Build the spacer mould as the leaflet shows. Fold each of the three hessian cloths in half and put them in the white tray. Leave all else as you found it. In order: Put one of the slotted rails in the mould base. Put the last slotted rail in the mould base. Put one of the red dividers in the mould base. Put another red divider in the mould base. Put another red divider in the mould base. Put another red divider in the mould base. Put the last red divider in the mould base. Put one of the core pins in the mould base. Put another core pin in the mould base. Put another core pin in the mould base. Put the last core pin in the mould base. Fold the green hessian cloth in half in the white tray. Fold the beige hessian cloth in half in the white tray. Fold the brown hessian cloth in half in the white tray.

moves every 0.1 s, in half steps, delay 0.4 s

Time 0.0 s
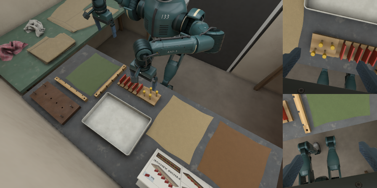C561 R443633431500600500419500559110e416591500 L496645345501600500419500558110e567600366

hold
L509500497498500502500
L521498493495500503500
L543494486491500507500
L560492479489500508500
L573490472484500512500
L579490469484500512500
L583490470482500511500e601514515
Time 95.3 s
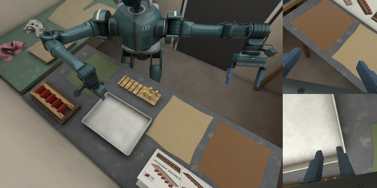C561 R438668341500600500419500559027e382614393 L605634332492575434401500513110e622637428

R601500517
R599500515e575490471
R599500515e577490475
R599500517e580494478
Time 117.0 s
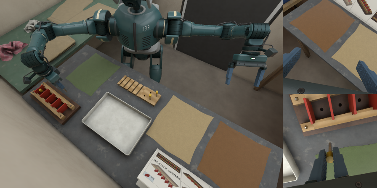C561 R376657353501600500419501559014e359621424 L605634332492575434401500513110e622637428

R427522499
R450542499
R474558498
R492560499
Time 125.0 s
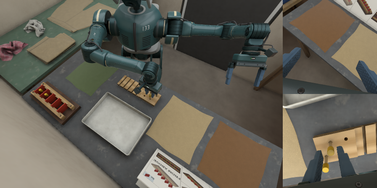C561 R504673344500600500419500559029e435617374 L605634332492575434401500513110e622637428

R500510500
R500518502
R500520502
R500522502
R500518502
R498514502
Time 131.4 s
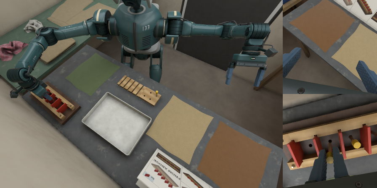C561 R359672343499600501419499559014e361625417 L605634332492575434401500513110e622637428

R498504500
R498506500
R498506500
hold
hold
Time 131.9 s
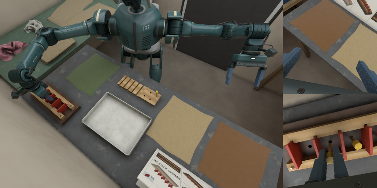C561 R359672343499600500419499559014e361625417 L605634332492575434401500513110e622637428

hold
R502500500
R502502500
hold
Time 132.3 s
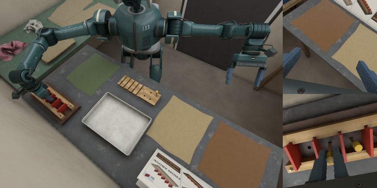C561 R358673343499600500419499559014e361625417 L605634332492575434401500513110e622637428

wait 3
R500504500
R500508502
R500510502
R500508500
R500508500
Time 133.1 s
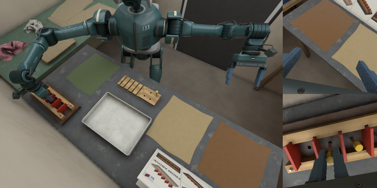C561 R359674343499600500419499559014e361625417 L605634332492575434401500513110e622637428

R500508500
R500508500
R500508500
R500508500
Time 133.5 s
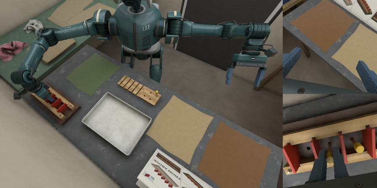C561 R359675343499600500419499559014e361626418 L605634332492575434401500513110e622637428

R500508500
R500508500
R500506500
R500504500
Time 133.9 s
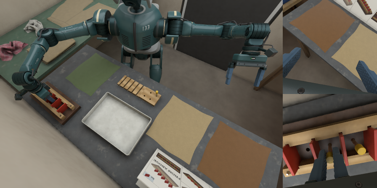C561 R358677343499600501419499559014e361627418 L605634332492575434401500513110e622637428

hold
hold
R500502500500500498510
R500502500500500498509
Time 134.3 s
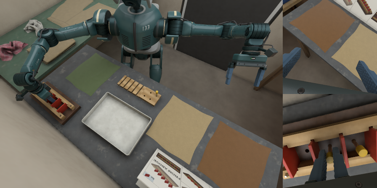C561 R358679343499600500419499559014e361627418 L605634332492575434401500513110e622637428

hold
hold
hold
hold
R500484500
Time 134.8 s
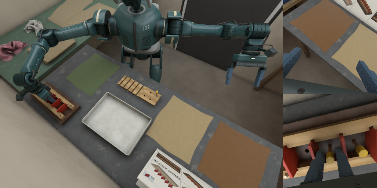C561 R358679343500600501419500559023e361627418 L605634332492575434401500513110e622637428

R500466500498500502500
R510448499
R524446502
R555462500
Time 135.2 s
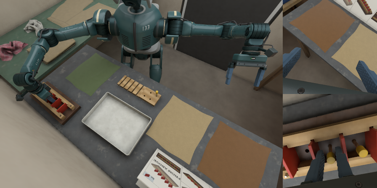C561 R358679343500600501419500559023e361627418 L605634332492575434401500513110e622637428

R583486502
R598498505e505490493
R600500505
R602500505500500498500
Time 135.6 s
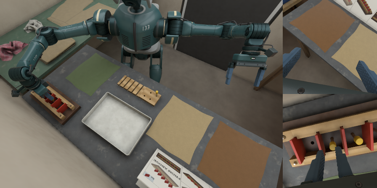C561 R362669343499600499419500559023e361625418 L605634332492575434401500513110e622637428

R602502505500500498503
R600502505
R600500505
R600500505e523484465
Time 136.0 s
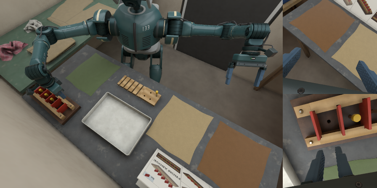C561 R382668344499600499419500559023e362623416 L605634332492575434401500513110e622637428

R600500505
R600500505
R601500503
R601500503
